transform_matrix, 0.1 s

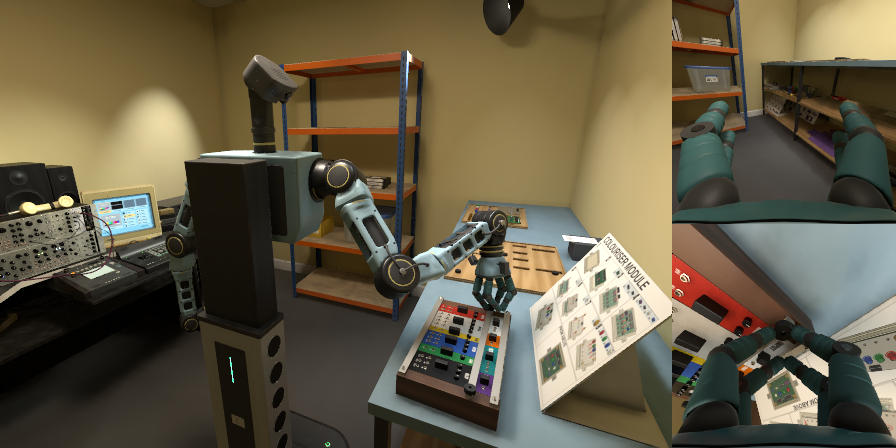R 174 -622 930, -19 -17 -97, 67 -74 0, 15, tips 18 -16 131, 19 15 131, -19 7 128, -19 -6 128. L 205 261 733, 83 -54 10, -55 -84 4, 112, tips 19 66 131, 19 -66 131, -19 -66 131, -19 66 131. Base. Camera -730 -602 1401, 86 42 -28, 44 -90 -2
right matrix: 0.714 0.674 -0.187 0.174 0.652 -0.739 -0.172 -0.622 -0.255 0.001 -0.967 0.930; gripper: 0.015; thumb: 0.018 -0.016 0.131; index: 0.019 0.015 0.131; middle: -0.019 0.007 0.128; ring: -0.019 -0.006 0.128
left matrix: -0.061 -0.549 0.834 0.205 0.086 -0.835 -0.543 0.261 0.994 0.038 0.098 0.733; gripper: 0.112; thumb: 0.019 0.066 0.131; index: 0.019 -0.066 0.131; middle: -0.019 -0.066 0.131; ring: -0.019 0.066 0.131
base: 0.000 0.000 0.000

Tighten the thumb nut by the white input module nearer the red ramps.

right matrix: 0.927 0.277 -0.254 0.169 0.265 -0.961 -0.078 -0.616 -0.266 0.005 -0.964 0.931; gripper: 0.000; thumb: 0.018 -0.007 0.127; index: 0.019 0.002 0.125; middle: -0.019 0.003 0.126; ring: -0.019 -0.003 0.126
left matrix: -0.061 -0.549 0.834 0.205 0.084 -0.835 -0.544 0.260 0.995 0.037 0.097 0.733
